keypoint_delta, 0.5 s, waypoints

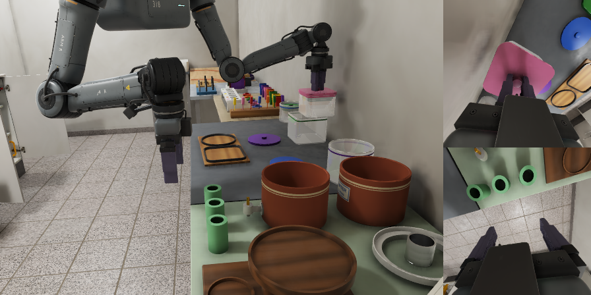R -119 302 712, 0 100 0, 0 0 -100, 94. L 372 249 1350, 0 100 0, -91 0 -42, 20. Base. Camera 488, -1 34 94, 100 4 0

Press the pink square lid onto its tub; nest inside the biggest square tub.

R500500500 L497502551506500503495500499 B500500500
